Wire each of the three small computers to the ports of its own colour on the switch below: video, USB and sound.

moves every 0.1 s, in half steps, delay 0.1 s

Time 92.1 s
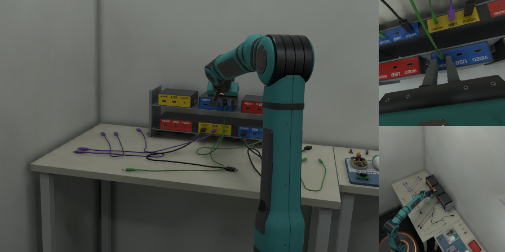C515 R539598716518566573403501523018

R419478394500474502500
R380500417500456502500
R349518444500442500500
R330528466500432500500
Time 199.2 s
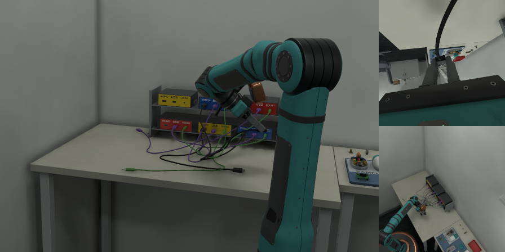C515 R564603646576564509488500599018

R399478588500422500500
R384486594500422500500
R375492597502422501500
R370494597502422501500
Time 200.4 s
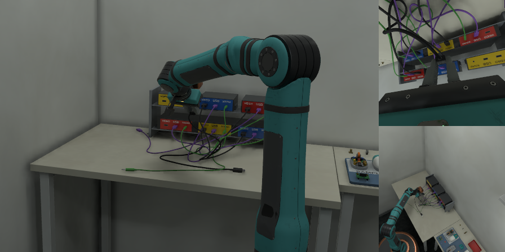C515 R506602690532564570409500541018

R362530594501478502500
R374538595501478502500
R393548598501482502500
R426560596501486502500
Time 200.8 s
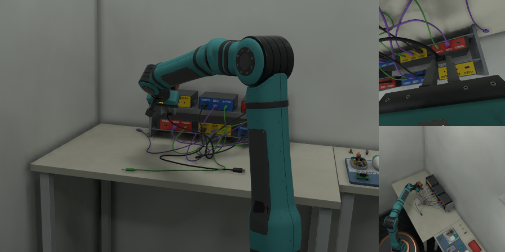C515 R485607705523564573405500530018

R459570594
R489576586
R507576579
R513564565502498499500
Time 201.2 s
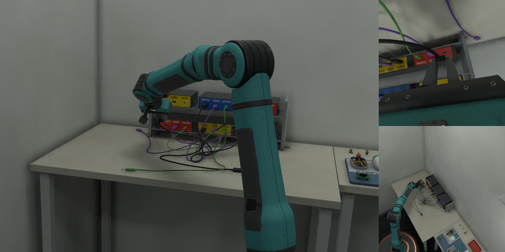C515 R478618720519565574403500525018

R511548551
R510528530
hold
hold
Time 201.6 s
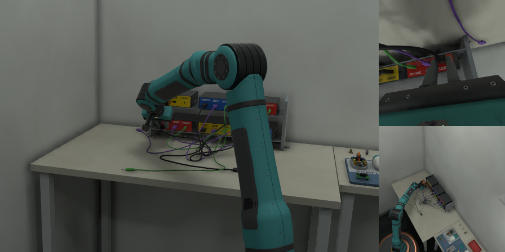C515 R480626728519564574403500525018

R502498500
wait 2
R501496504500498502500
R500496508
R501498512500496502500
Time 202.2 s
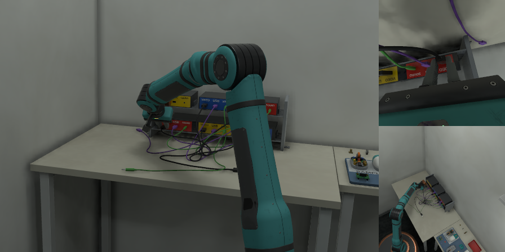C515 R480626728518564575403500524018

R503498512500498500500
R505498513
R505496513
R506496515
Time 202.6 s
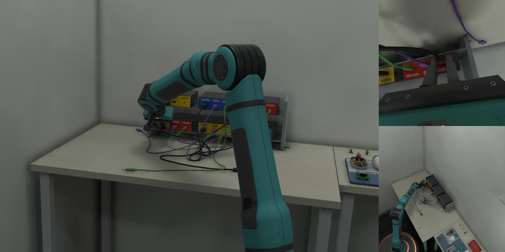C515 R480626731517564575403500523018

R506496515
R506498517
R507498521
R506498523
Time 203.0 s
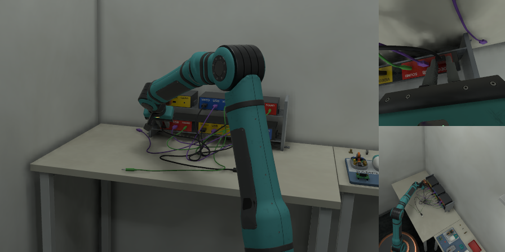C515 R480626732518565574403500523018

R506498525
R505498519
hold
R503498512
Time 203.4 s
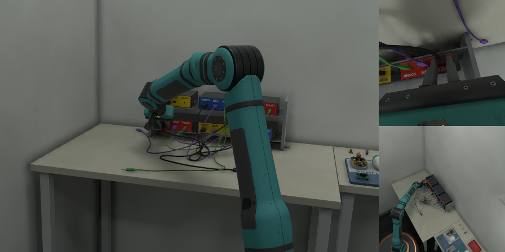C515 R481626733518565574403500523018

R501498504
R500498502
hold
hold
hold
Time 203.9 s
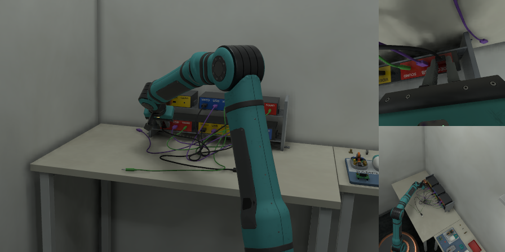C515 R481626733518565574403500523018

R501496498500500500500
hold
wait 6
R501496496500500500510
hold
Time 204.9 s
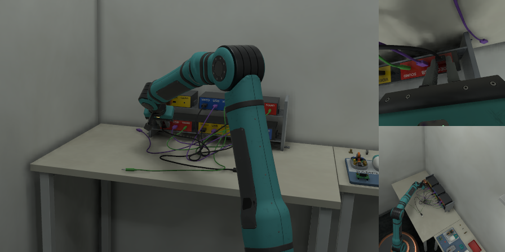C515 R481626733518565574403500523020

hold
hold
R501494496
R498486482502500501500
R493472463
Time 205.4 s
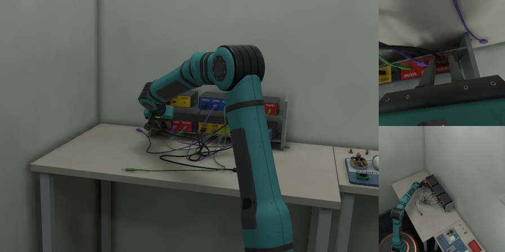C515 R480626732518565574403500523028

R481456437500502502500
R460444425498502500503
R422446439492500500500
R386458470487496499500
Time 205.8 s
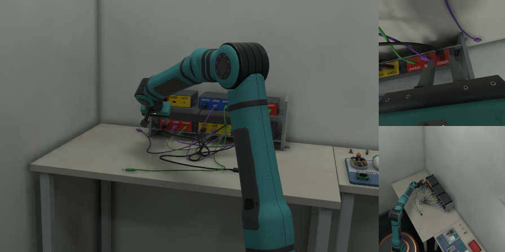C515 R477620724518565574403500524031

R361478513483492498500
R355500549483490496500
R373516582483488496500
R402526605482488494500
